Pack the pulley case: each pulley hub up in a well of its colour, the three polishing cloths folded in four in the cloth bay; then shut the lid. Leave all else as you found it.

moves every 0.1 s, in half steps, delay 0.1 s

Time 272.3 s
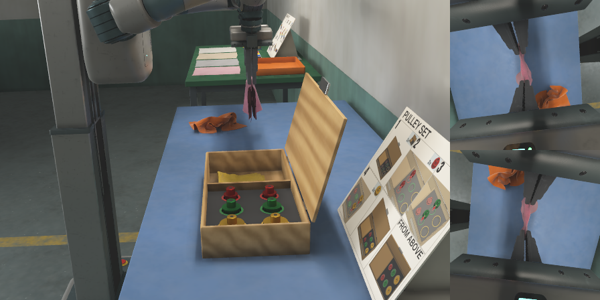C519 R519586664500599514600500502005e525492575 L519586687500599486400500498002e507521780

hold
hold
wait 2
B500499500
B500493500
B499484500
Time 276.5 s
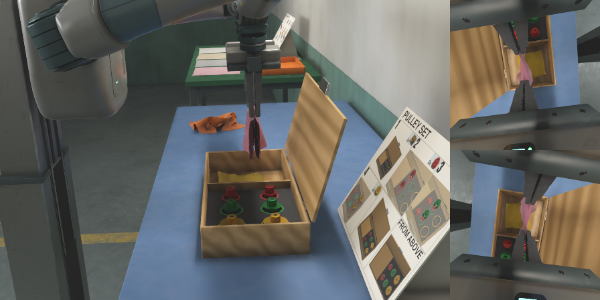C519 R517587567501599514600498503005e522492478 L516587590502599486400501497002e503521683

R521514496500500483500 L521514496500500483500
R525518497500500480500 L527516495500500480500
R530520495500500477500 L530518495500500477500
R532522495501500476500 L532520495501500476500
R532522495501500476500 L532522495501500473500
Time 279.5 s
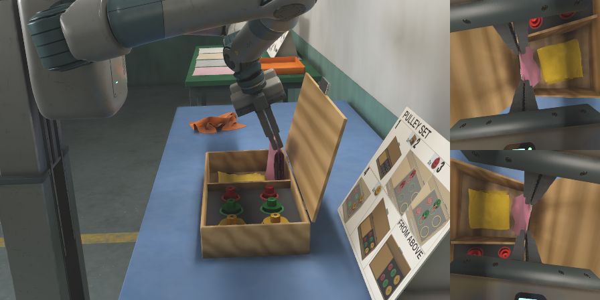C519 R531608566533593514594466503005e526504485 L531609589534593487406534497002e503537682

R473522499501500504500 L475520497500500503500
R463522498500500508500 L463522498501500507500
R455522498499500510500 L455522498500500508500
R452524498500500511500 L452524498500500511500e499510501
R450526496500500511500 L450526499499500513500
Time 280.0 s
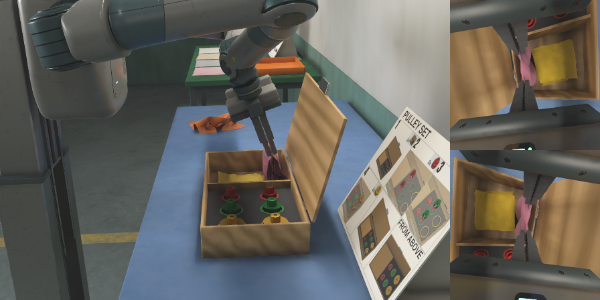C519 R526613566530594514595470503005e527509486 L525613589530594487405530497002e503541682

R452528498500500511500 L452528498500500514500
R453530496499500513500 L452530498500500514500
R453532496500500514500 L455532498500500514500
R453534496500500514500 L455532498499500513500
R455532498502500513500 L455532498500500511500
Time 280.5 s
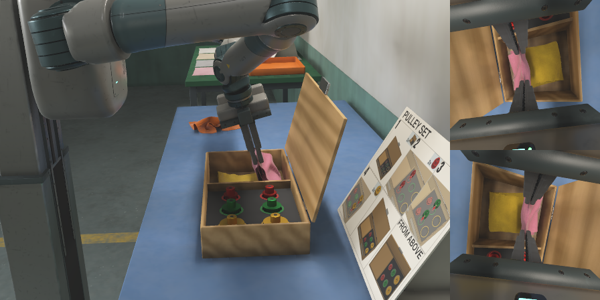C519 R518619566522596514597477503005e528513487 L517619589523597487403522497002e502544682

R453532499500500511500 L455534498500500511500
R453532499499500513500 L455534498500500511500
R455532498499500513500 L455532498500500514500
R455534498500500514500 L455532498500500514500
R455532498502500513500 L455530498500500514500
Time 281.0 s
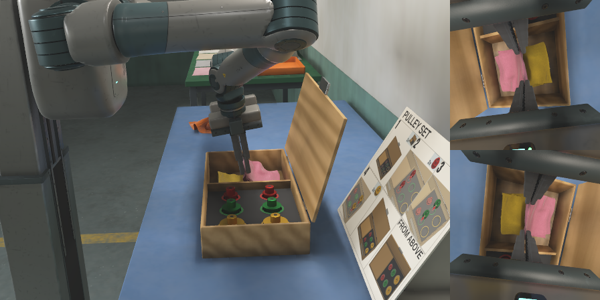C519 R509625566514598514599485503005e528519488 L509626589514598487401514497002e501549681

R458528498500500511500 L458528498500500511500
R460524498500500511500 L462524499500500511500
R467518499500500511500e500512506 L467518499500500508500
R473514499e500510503 L473514499500500508500
R479510499500500506500 L479510499
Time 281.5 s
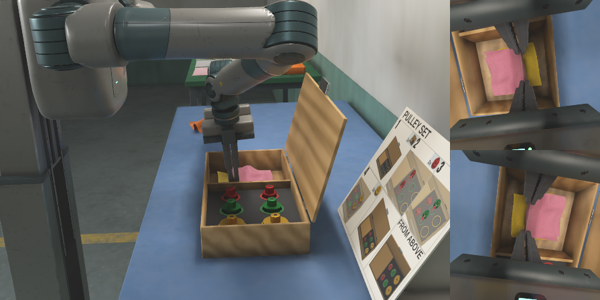C519 R501631565506599514600494503005e529525488 L501631589506599486400506497002e500553681

R484508499500500506500 L484508499500500506500
hold
L494500497
hold
R497498497 L497498497
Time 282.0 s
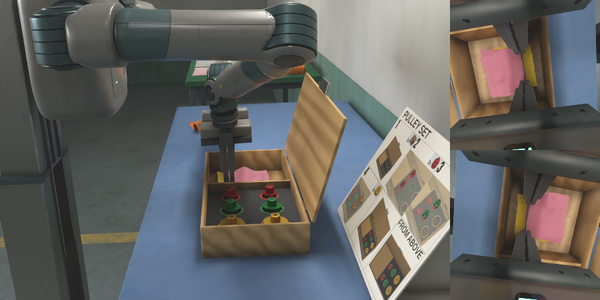C519 R499633566502599514600497503005e529526488 L498633589503599486400503497002e500554681

hold
hold
hold
R499498499500500500529 L499498499500500500531
hold
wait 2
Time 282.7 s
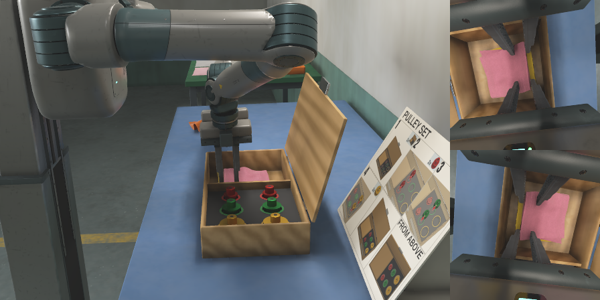C519 R499633565502599514600497503034e529526488 L498633588503599486400503497033e500554681

hold
hold
R496488499 L497494500
R497476497 L497490500
R497458497 L497482500
R499444496 L499476499
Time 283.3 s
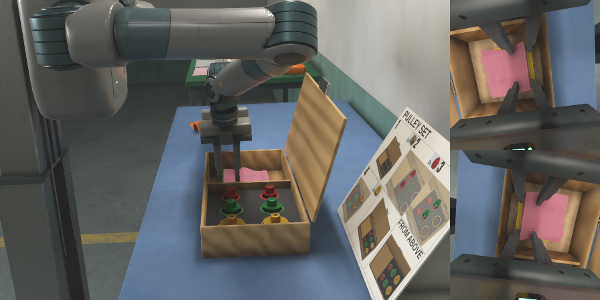C519 R499631565502599514600497503034e529525488 L498632589503599486400503497033e500554681

R499430496 L499468499
R499418493500502500500 L497462500
R501416490500510500500 L497454500
R504422484499518501500 L499448501e509462503
R507436479497530503500 L499446501e509458506
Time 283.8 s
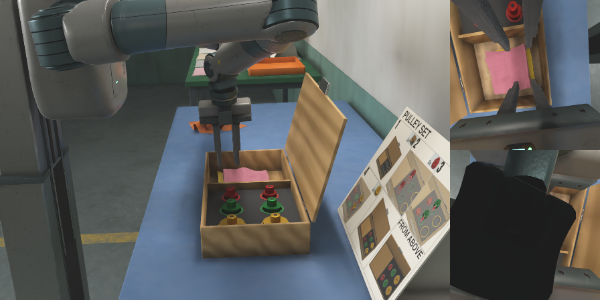C519 R499617564503599514600497500034e528515486 L498625589503599486400503497033e500550682

R511452474497538503500 L499446504
R511464472496544504500 L501448507
R512470470496546504500 L503448511
R512472470496546504500e491478475 L506450517503498500500
R512474470496546504500 L507452521504496501500
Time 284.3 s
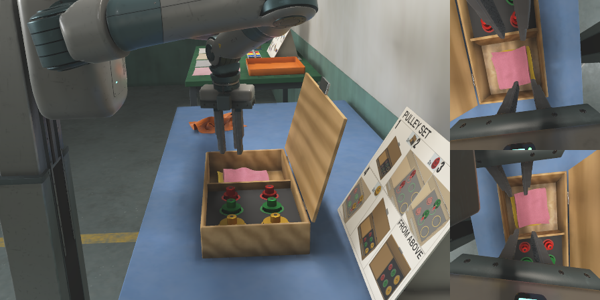C519 R501608560503599511597499474034e526507480 L499615590503599486400503497033e501542683

R512474470496548504500 L509456525506494503500
R514472472496548504500 L512458528506492503500
R512472470496548504500 L514460531507492501500
R515472470496546504500 L516462535507492501500
R512474470496546504500 L516462538507492501500
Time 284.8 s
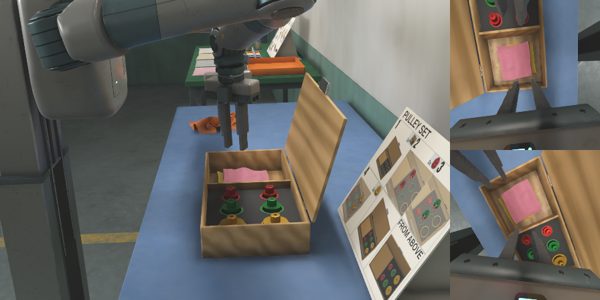C519 R505602553503600506581501442034e524503474 L502606597502600490400502492033e499534687

R512474470497546503500 L517462539507492501500
R512474470496546501500e488478475 L517462539509490503500
R512474470494546503497e488474477 L517464539509490503497
R512472470496546504500 L517464539509492503500
R512472470496546504500 L516464541507492501500
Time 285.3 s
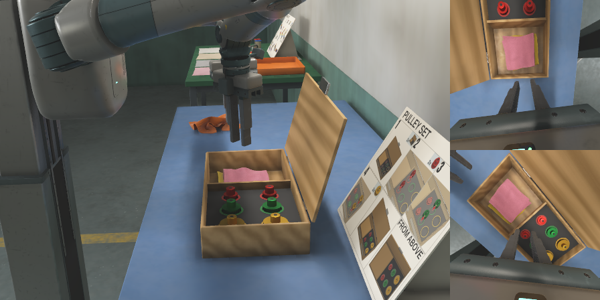C519 R507598548503600503562501421031e522499470 L505600604501600495401500487030e497529691

R510476473497542503500 L515466537507492501500
R510478476497538503500 L512470531
R508482480497532503500 L510474524504494501500
R505486483497526503500 L509480520504496501500
R503490489499518501500 L506486514504496501500
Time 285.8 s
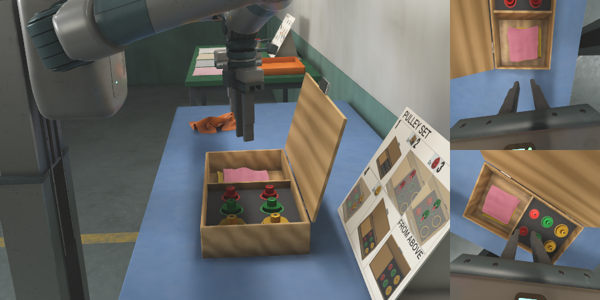C519 R510594544501600501538500408031e520496465 L508594611500600499402500482030e493524695

R500492492499512501500 L504490510
R500494494 L503492506
R499496496500504500500
hold
R499498499 L497498500
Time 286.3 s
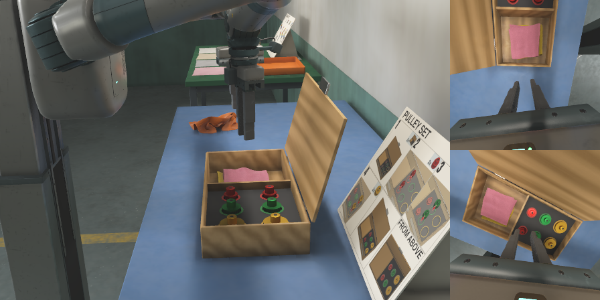C519 R510593542500600500532500405031e519495464 L509593612500600500402500481030e492523695

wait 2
B500502500
B499507500
B497514499
B495522499
B494530499
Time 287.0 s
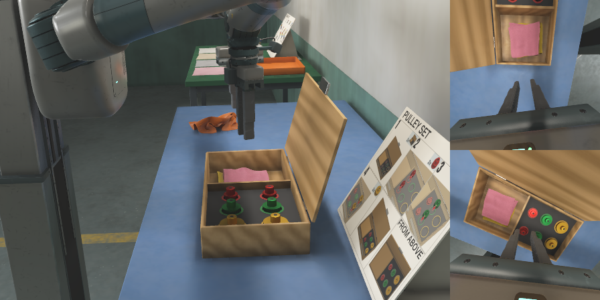C519 R510593544500600500531500405031e518495466 L509593615500600500402500481030e492523698

B492537500
B491543499
B490549499
B489554499
B488558499
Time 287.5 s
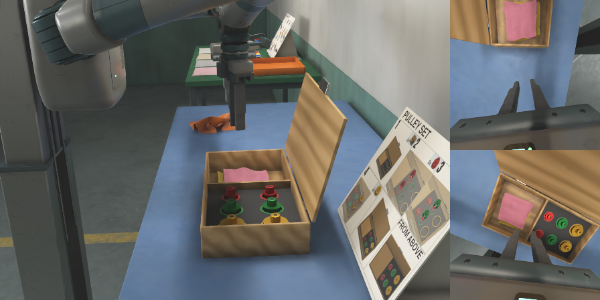C519 R504593568500600500531500405031e512495492 L503593638500600500402500482030e486523724

B487562498
B487566498
B486569499
B485570499
B485570498
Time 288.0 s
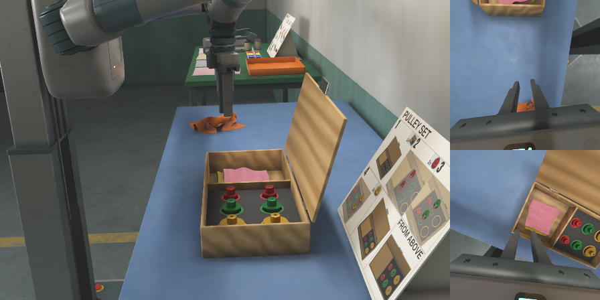C519 R497593599500600500531500405031e505495520 L496593669500600500402500482030e480523752

B486570498
B486570499
B486568499
B486565498
B487561498
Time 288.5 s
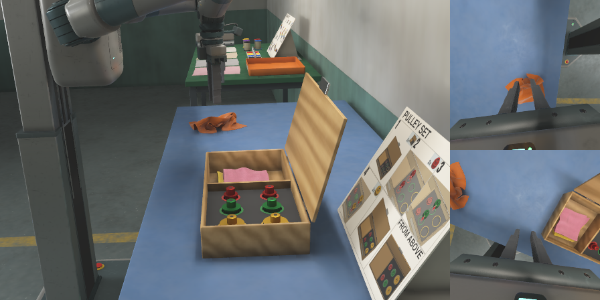C519 R489593636500600500530500405031e496495557 L488593706500600500402500483030e473523789

B488557499
B490553499
B491547499
B492541499
B493534499
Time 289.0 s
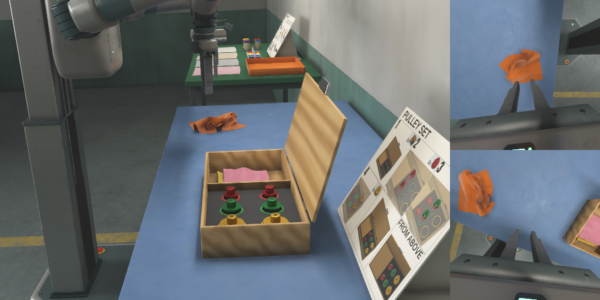C519 R482593665500600500530500404031e489495586 L482593735500600500401500483030e467523818

B494528499
B495520500
B497512500
hold
hold
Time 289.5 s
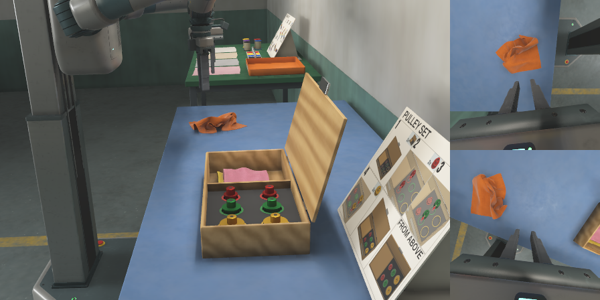C519 R479592679500600500529500404031e486495599 L479593749500600500401500483030e465523831

hold
hold
hold
hold
hold
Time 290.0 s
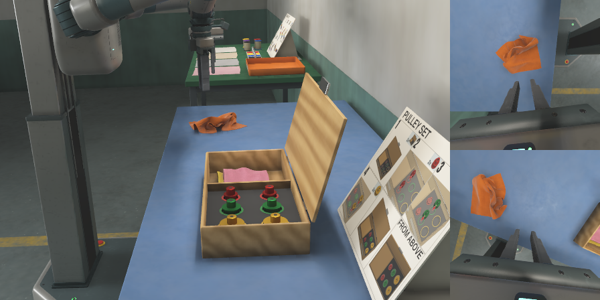C519 R479593678500600500529500404031e486495599 L479593748500600500401500483030e464523832

hold
hold
R499506507500504500500 L493504499
R500512517500508500500 L487512499
R502524530500514500500 L480524500500498500500
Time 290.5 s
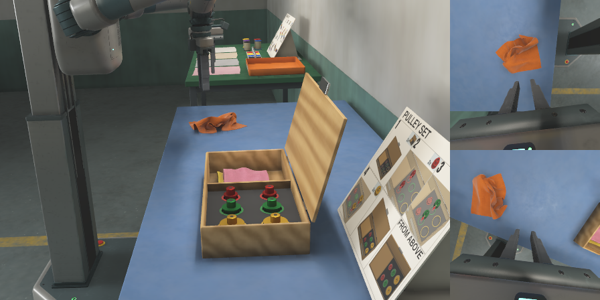C519 R479593678500600500529500404031e486495600 L479593748500600500401500483030e464523832

R503534542500520500500 L475534500
R505544555500526500500 L466544500500496500500
R508552566500532500500 L459552499500496500500
R508558572501534499500 L456556499
R508558572501534499500e526542576 L456556499500496500500
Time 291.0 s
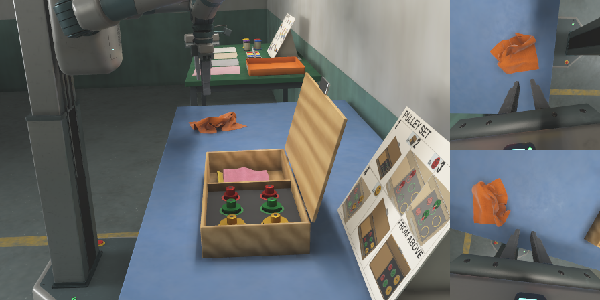C519 R480600687499600500516500401031e491500609 L474600749500600500402500482030e464527832

R505552564501530499500 L462550499
R505542552501526499500 L467542499
R503530540501520499500 L475532497500498500500
R502522527501514499500 L483520497
L489512497
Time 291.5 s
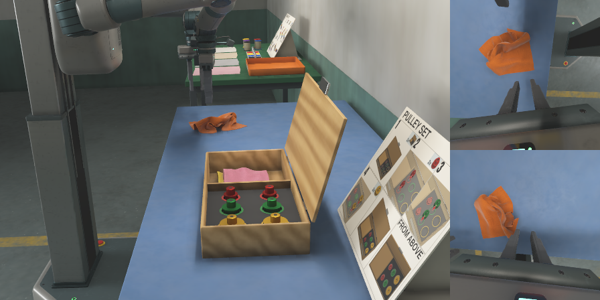C519 R482610700500600500496500400031e495508623 L468610749500600500402500480030e463534833

R499506507
R499500501
hold
hold
R497498497 L503498497500502500500
R496498496 L507498496500506500500
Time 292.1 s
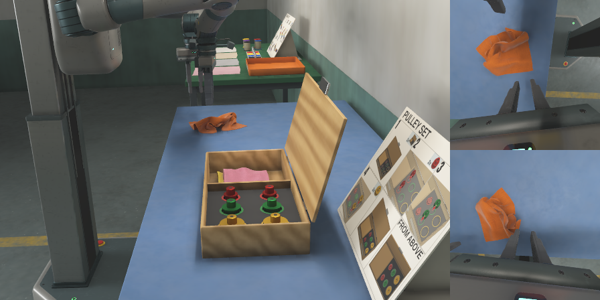C519 R482611702500600500492500400031e495509625 L466611749500600500402500479030e463536833

R494498494 L515498493500512500500
R494500492500498500500 L523498491501516499500
R491500489 L531500491501522499500
R490500487 L538500490501526499500
R487500485500496500500 L545500488500532500500
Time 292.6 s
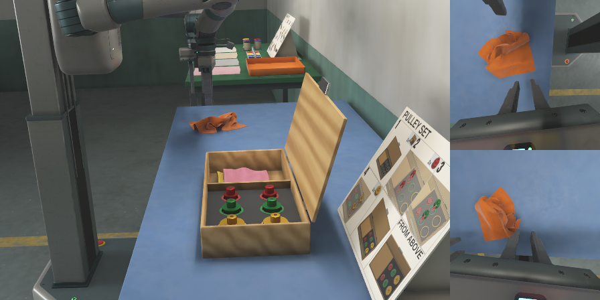C519 R481611701500600500493500400031e495509625 L470612748500600500401500487030e464535831

R486500486 L552500487500538500497
R486500483500496500500 L556500485500540500500
R486500483500496500500 L558500484499542499500
R486500483500496500500 L559500482499542499500e521488479
R484500485500496500500 L559500482499542499500
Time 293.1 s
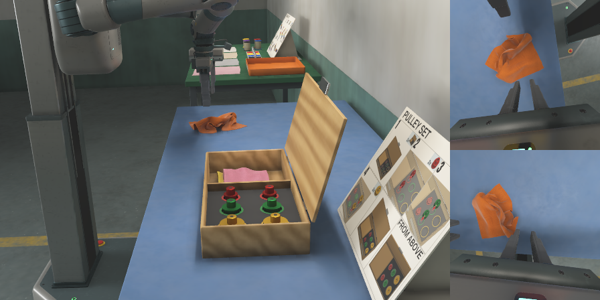C519 R479612698500600500495500400031e495509622 L480612746499600500401499512027e467534828

R484500485 L559500482501542499500
R486500483500496500500 L559502482501540499497
R486500483 L558504478501542499500
R486500483500496500500 L556510474499542499500
R486500483500496500500 L552516464499542499500
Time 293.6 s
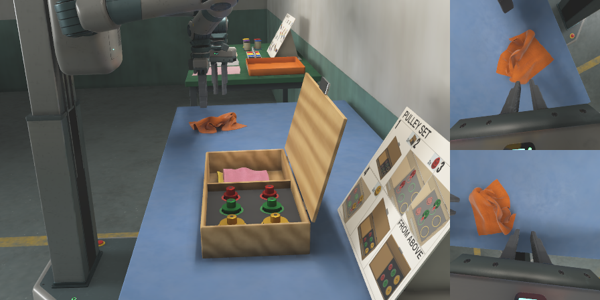C519 R477612695500600500498500400031e495509620 L492613743500600501408499539024e472532823

R484500485500496500500 L548522457499540499500
R484500485500496500500 L545528449500540500500
R486500483500496500500 L542532446501540499500
R486500483 L538530447501538499500
R487500485500498500497 L533526454500534497500
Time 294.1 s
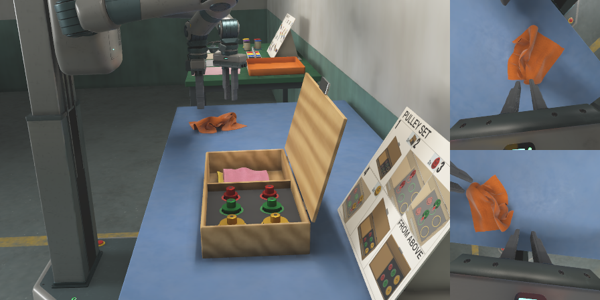C519 R474612693500600500500500400031e494509618 L502617735499600500423499563024e478535814

R489500489500498500500 L528522463499528499500
R491500492 L521518470499522499500
R491500494500498500500 L515514476500516500500
L511508483500510500500
R496498496 L506504489500506500500
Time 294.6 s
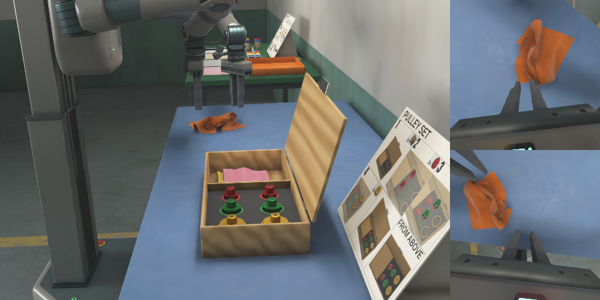C519 R473613690500600500502500400028e494510617 L508622727500600500436500577024e482537806

R497498497
hold
hold
L500506500499498499500
L503514500499496499500e501504496
L507528501500492500500
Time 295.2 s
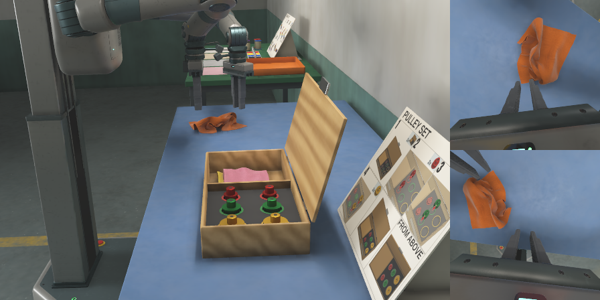C519 R472613690500600500502500400028e494510616 L509623726500600500438500578024e483538805

L510538501500490500500
L510552501501488499500
L510562501501488499500
L506560500
L503552500
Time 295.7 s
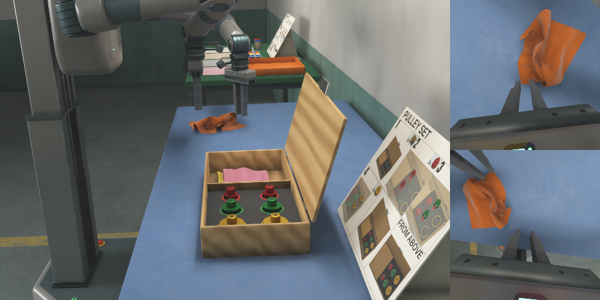C519 R472613690500600500502500400028e494510616 L511631726500600500433500574024e483542804

L499538499
L497526500
L497514500
hold
L499502499
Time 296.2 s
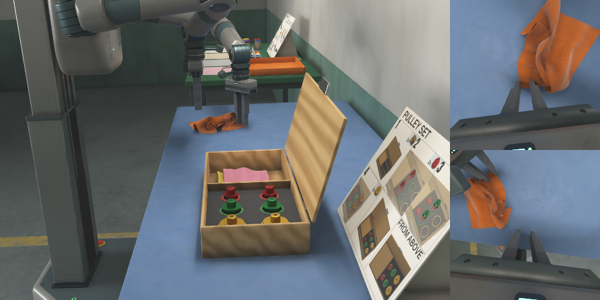C519 R472613690500600500502500400028e494510616 L511639727500600500432500573024e483547803

hold
hold
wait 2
L497500500
L497504500
L497506500
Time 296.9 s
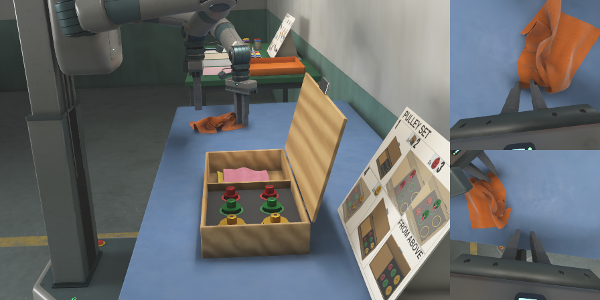C519 R472613690500600500502500400028e494510616 L511640726500600500432500573024e483547802

L497506500
L499506499
L499506499
L499506499
L499508499500500500492
